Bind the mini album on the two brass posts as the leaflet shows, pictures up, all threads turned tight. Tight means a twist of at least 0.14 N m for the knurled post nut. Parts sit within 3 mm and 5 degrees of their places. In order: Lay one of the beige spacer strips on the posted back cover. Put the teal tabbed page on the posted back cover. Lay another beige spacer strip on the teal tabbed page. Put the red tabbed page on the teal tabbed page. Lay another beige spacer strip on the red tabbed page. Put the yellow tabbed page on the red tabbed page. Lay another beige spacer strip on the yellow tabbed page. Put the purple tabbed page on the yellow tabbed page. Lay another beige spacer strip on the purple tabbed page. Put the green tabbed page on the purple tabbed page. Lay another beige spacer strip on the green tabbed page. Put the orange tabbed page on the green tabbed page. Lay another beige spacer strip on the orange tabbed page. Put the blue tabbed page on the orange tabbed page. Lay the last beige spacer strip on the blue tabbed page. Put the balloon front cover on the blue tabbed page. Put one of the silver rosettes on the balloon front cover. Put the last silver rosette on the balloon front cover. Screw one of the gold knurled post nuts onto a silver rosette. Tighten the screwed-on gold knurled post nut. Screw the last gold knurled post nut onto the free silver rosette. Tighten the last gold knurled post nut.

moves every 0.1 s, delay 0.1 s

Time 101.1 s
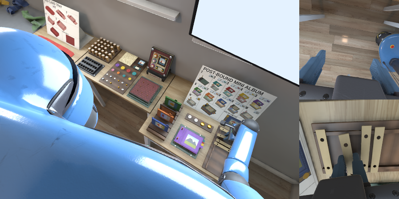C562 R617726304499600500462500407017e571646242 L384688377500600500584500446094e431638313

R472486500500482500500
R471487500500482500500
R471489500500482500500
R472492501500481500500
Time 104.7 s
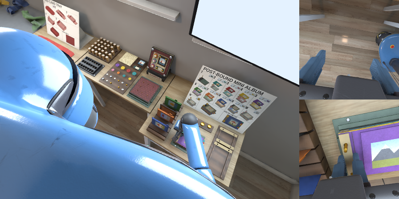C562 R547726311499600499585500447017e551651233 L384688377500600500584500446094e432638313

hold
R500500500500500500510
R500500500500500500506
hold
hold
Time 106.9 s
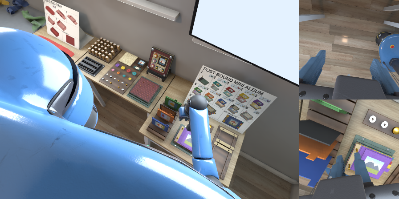C562 R548695326494599509600505505023e552649241 L384688377500600500584500446094e432638314

R501490515503483501500
R501490514503483501500
R500490515504482501500
R500491515504482501500
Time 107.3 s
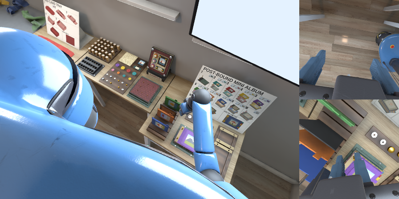C562 R548691332490599512595506531023e553647246 L384688377500600500584500446094e432638313

R501491514503483501500
R500492514503483501500
R500495515504483500500
R500499514504483500500
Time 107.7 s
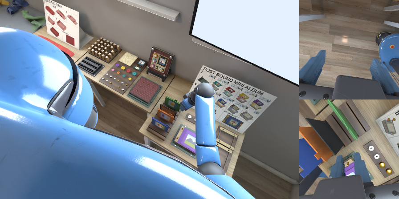C562 R548687339485598514583505556023e554645251 L384688377500600500584500446094e432638314

R501502514503483501500
R501504514503482501500
R500504513504483501500
R500504512504485501500
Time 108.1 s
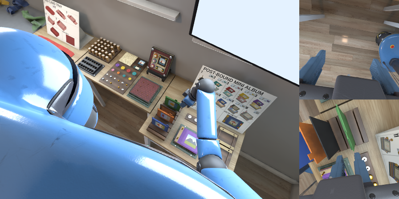C562 R549689345480597514565502576023e555642257 L384688377500600500584500446094e432638314

R500504509502489501500
R500502506501493500500
hold
hold
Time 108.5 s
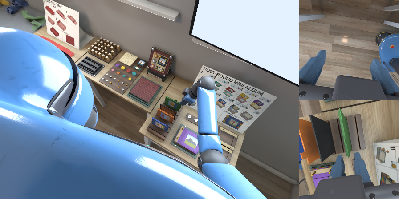C562 R549690349477596513552501585023e556640261 L384688377500600500584500446094e432638313

hold
hold
R499506501501500500500
R497513501501501500500
R496519502
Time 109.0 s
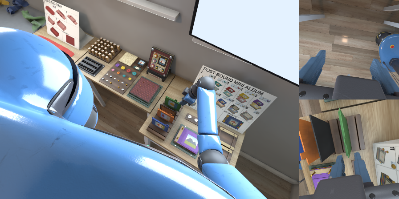C562 R548691349477596514552500585023e556640261 L384688377500600500584500446094e432638314

R495522503
R495520503
R496515502
R498507501
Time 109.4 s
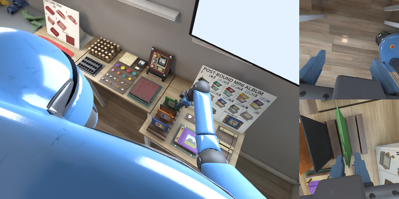C562 R546700350477596514553500585023e555640262 L384688377500600500584500446094e432638313

hold
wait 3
R500500500500500500477
hold
hold
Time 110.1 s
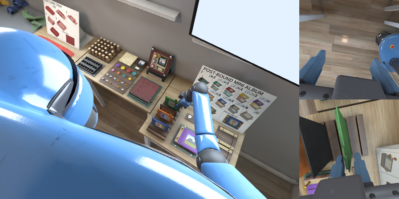C562 R546702350477596515553500585023e555640262 L384688377500600500584500446094e432638314

hold
hold
hold
R501495500
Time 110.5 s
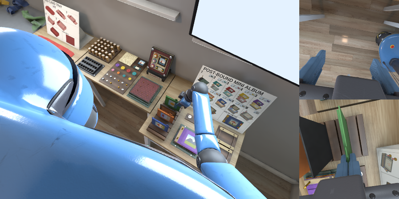C562 R546702350477596514553500585005e555640262 L384688377500600500584500446094e432638314

R501488500
R501477500
R503466498
R513465492
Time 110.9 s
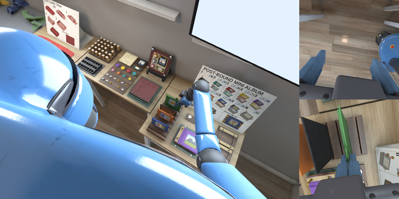C562 R546696350477596514553500585005e555640262 L384688377500600500584500446094e432638313

R528474482
R539483474
R544487471
R545490470499500501500
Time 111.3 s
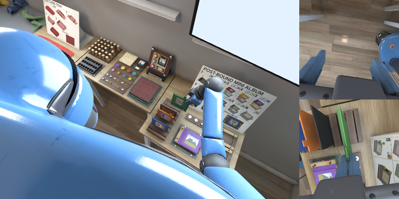C562 R557684343477596515553499585005e559642257 L384688377500600500584500446094e432638313

R543492469499502503500
R531497472498505507500
R513504476497509511500
R502508481496511513500
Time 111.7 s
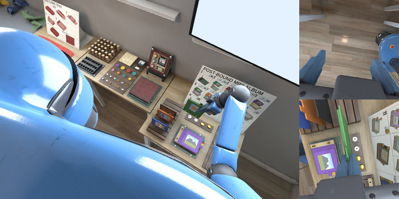C562 R574681331472595515556503582005e564645249 L384688377500600500584500446094e431638314

R498509482496511514500
R497509483496512515500
R497509483497512515500
R498508484497511515500
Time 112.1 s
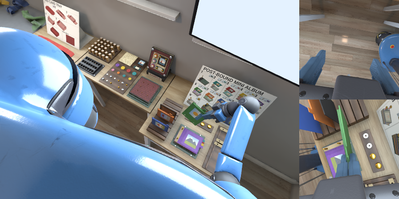C562 R574685322455588516567521571005e565647243 L384688377500600500584500446094e432638313

R498509484497511515500
R498509484496512515500
R497508483496512514500
R498508484497511514500
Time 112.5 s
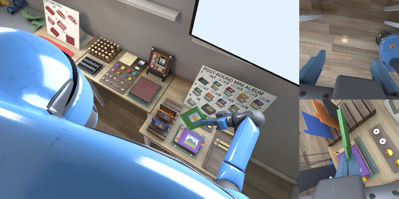C562 R573689315440577521572541557005e565649236 L384688377500600500584500446094e432638314

R498508484497511515500
R499508484497511515500
R499508485496511514500
R499508485496512514500
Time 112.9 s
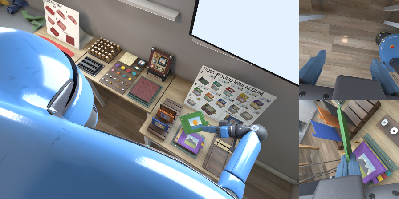C562 R572692308428563530569559542005e563651230 L384688377500600500584500446094e432638314

R499508485497512514500
R499508484497511514500
R499507485497511515500
R500508485496511515500
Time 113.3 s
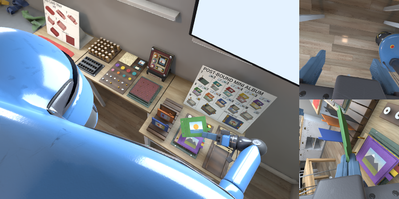C562 R572696302422548540560575526005e561651224 L384688377500600500584500446094e432638314

R501508485496512514500
R500508485497512514500
R500508485497511514500
R500508485496511514500
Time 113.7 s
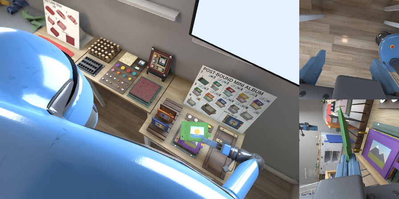C562 R572699295421533552545588512005e557652220 L384688377500600500584500446094e432638314

R500508485496511515500
R501508485497511515500
R502508485497512514500
R501510487497511513500
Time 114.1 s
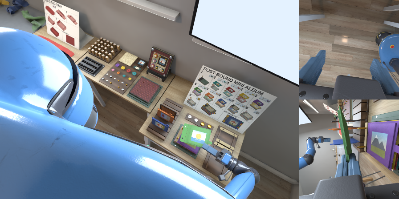C562 R572703288426518564525597502005e555652218 L384688377500600500584500446094e432638314

R499513490497508511500
R497516494498505507500
R496516499
R497512502
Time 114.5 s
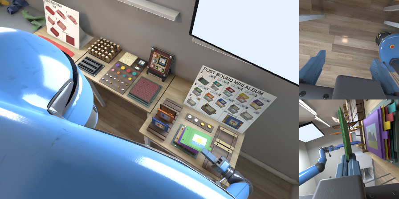C562 R572709284432509573509600495005e555652218 L384688377500600500584500446094e432638314

R499506502500500500500
hold
hold
R499499499
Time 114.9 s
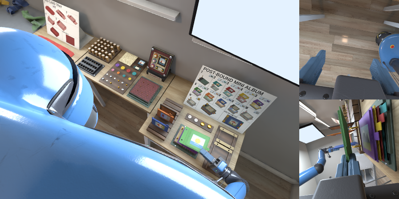C562 R571712284433509573508600495005e557652218 L384688377500600500584500446094e432638313

hold
hold
R496500503500501500500
R490501506500502500500
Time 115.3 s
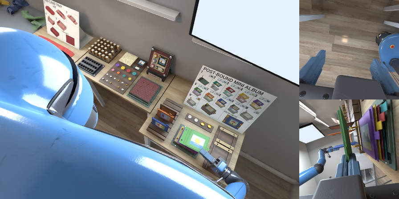C562 R571712284433509573508600495005e557652218 L384688377500600500584500446094e432638314

R487501507500503500500
R488501507500503500500
R494502504
R498504501
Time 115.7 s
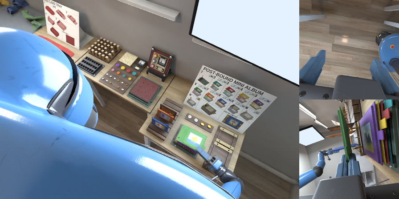C562 R566713287435509576508600495005e552652216 L384688377500600500584500446094e432638314

R500507500
R500508500499500499500
R500508500498500497500
R500507500497500495500
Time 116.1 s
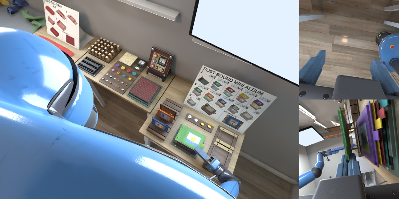C562 R565715288436510576509599494005e554652217 L384688377500600500584500446094e432638313

R499506500497500495500
R499505500498500496500
hold
hold
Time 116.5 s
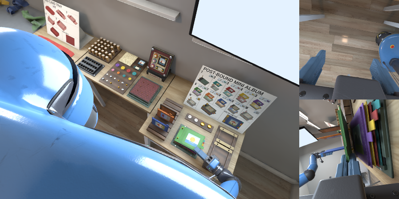C562 R566718288437517575515598490005e552652216 L384688377500600500584500446094e432638314

R500500500
hold
R500500500500500500521
hold
hold
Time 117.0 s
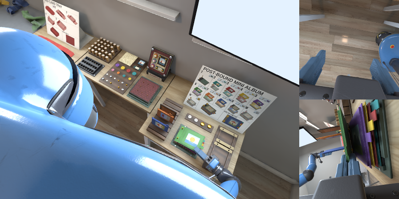C562 R565719288437518575516598490005e552652216 L384688377500600500584500446094e432638314

hold
hold
hold
R500499499
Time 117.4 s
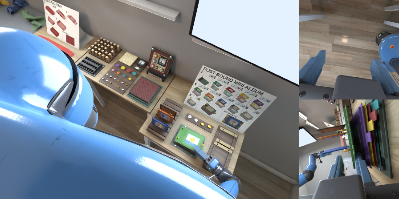C562 R565719288437518575516598490026e552652216 L384688377500600500584500446094e432638314

R504498494
R509497489
R515496483
R519495481498501500500
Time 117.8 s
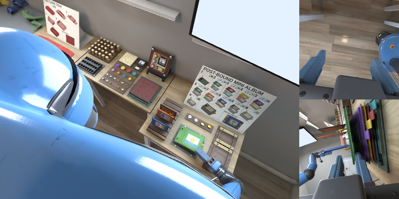C562 R568718284437518575516598490026e552652216 L384688377500600500584500446094e432638314

R520497491494504500500
R519501504490507500500
R518503512487509499500
R519503514485510499500
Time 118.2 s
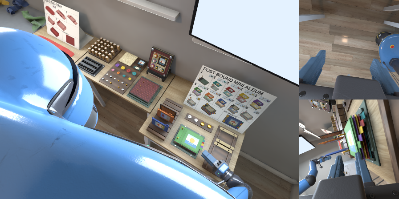C562 R577717282443526578515596478026e551652216 L384688377500600500584500446094e432638314

R519503514485511499500
R519503514486511499500
R519503513486511499500
R519503513485511499500
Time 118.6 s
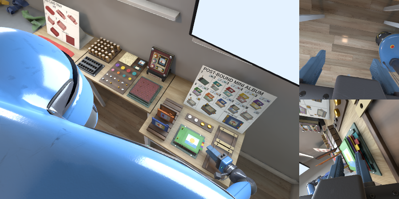C562 R585719289456545578511589455026e549652215 L384688377500600500584500446094e432638314

R519503513485511499500
R519503513486511499500
R519503512486511499500
R519503512486510499500
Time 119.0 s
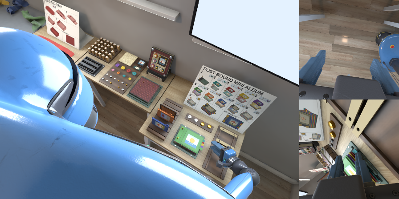C562 R594720294469563572502576435026e549652214 L384688377500600500584500446094e432638314

R519503512486510499500
R519503512485511499500
R519502512485511499500
R519502511486510499500
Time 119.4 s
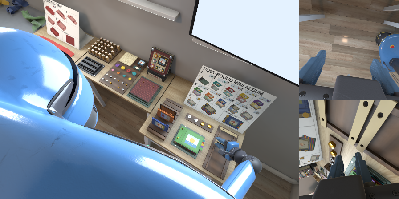C562 R602722300481578560491559420026e553652217 L384688377500600500584500446094e432638314

R518502511486510499500
R518502511485511499500
R518501511485511499500
R518502510485511499500
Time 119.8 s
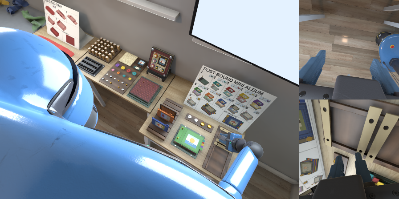C562 R610723305490590543478540411026e560652224 L384688377500600500584500446094e432638314

R518501510486510499500
R518501510486510499500
R518501510485511499500
R517500511485511500500
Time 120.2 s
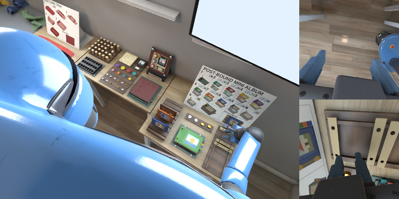C562 R618724309497597523464521409026e568649235 L384688377500600500584500446094e432638314

R517500510486510500500
R515500509488509499500
R511500506491506499500
R507499503494504499500
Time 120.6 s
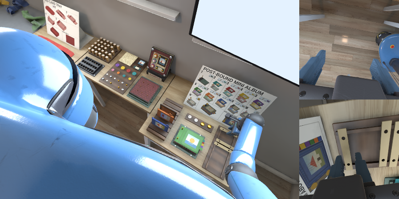C562 R625724314499600504451503413026e578642250 L384688377500600500584500446094e432638313

R503499501
hold
R499499500500500500500
hold
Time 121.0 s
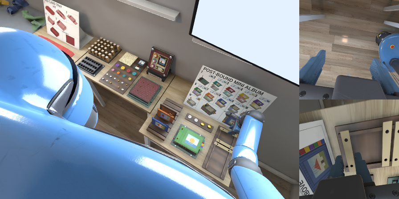C562 R627724314500600500449500414026e581639254 L384688377500600500584500446094e432638314

R500501500
R501507500
R501513500
R500515500
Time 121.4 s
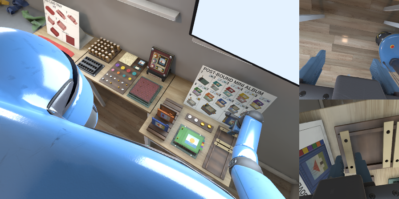C562 R627726314500600500449500414026e581638255 L384688377500600500584500446094e432638314

R500514499
R500508500
R500502500
hold
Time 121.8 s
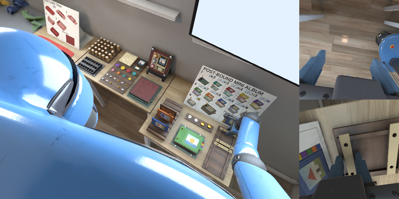C562 R627731314500600500449500414026e583636257 L384688377500600500584500446094e432638313

hold
R500500500500500500474
R500500500
hold
hold
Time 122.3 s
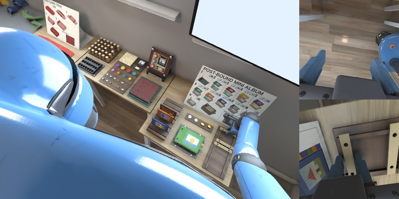C562 R627731314500600500449500414026e583636258 L384688377500600500584500446094e432638314

hold
hold
R500498499
R499493499500499500500
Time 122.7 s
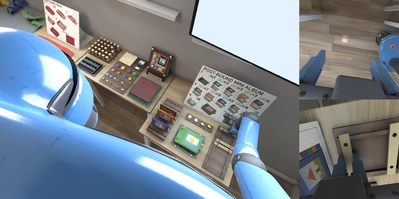C562 R627731314500600500449500414017e583636257 L384688377500600500584500446094e432638314

R497487500500498500500
R488484499500492500500
R478485497500486501500
R473487496500484500500
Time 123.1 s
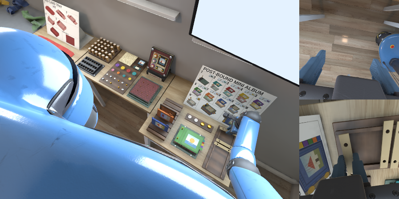C562 R624726314500600500454500411017e579639254 L384688377500600500584500446094e431638313

R471487496500483500500
R471488496500482501500
R471489496500481501500
R471491497499481500500
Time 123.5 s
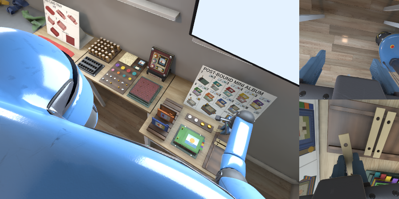C562 R611719312500600500482500402017e571645246 L384688377500600500584500446094e432638314

R471493497499482500500
R471495496500482501500
R471497496500482501500
R471498496500482500500
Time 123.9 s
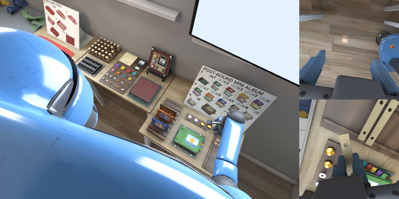C562 R598717311500600500510500401017e564648240 L384688377500600500584500446094e432638313

R472498496500482500500
R472499496500483500500
R471499496500483501500
R471498496500482501500
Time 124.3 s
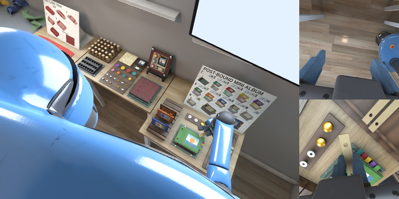C562 R585716309500600500536500407017e559650235 L384688377500600500584500446094e432638314

R472498497500482500500
R472499496500482500500
R471498496500482501500
R471498496500482501500
